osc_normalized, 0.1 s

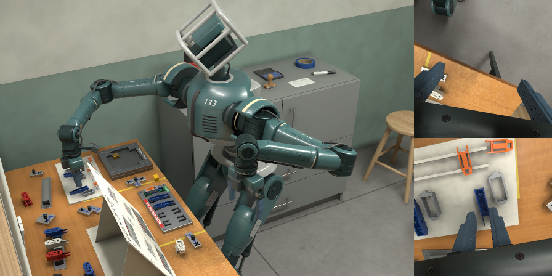R 527 -241 850, 0 0 -100, 20 98 0, 20. L 255 390 977, 0 0 -100, 0 100 0, 110. Base. Camera 1107 1306 1942, -53 -68 -50, -78 62 -2

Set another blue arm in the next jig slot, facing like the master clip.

[0.000, 0.000, -0.014, 0.000, 0.000, 0.000, 0.63, 0.000, 0.000, 0.000, 0.000, 0.000, 0.000, -1.00, 0.000, 0.000, 0.000]
